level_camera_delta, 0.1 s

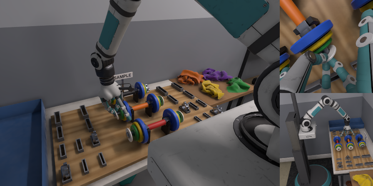R -115 449 618, 11 99 5, -88 12 -47, 1, tips 0 -7 145, 100 -32 140, 5 7 147, -6 7 147, -94 -30 144. Base. Camera 561, 1 50 87, 100 -1 0

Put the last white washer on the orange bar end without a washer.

R500500500501500499522t500521484i501500500m486481484r514481483l500500500 B500500500
